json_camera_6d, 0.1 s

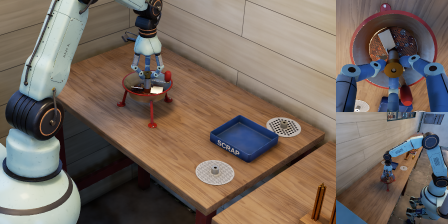R -69 -130 1926, -1 84 54, 87 -26 42, 25, tips 0 -19 146, 23 9 147, -13 11 144. Base. Camera 1102, 2 -84 -55
{"arm": {"position": [-0.069, -0.130, 1.926], "rotation": [-0.498, -0.476, 0.725, 0.867, -0.261, 0.424], "gripper": 0.025, "thumb": [0.000, -0.019, 0.146], "index": [0.023, 0.009, 0.147], "middle": [-0.013, 0.011, 0.144]}, "base": [0.000, 0.000, 0.000]}

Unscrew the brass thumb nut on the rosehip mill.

{"arm": {"position": [-0.071, -0.133, 1.930], "rotation": [-0.842, -0.306, 0.444, 0.539, -0.451, 0.712], "gripper": 0.010, "thumb": [0.000, -0.002, 0.138], "index": [0.002, -0.010, 0.133], "middle": [-0.001, 0.007, 0.138]}, "base": [0.000, 0.000, 0.000]}
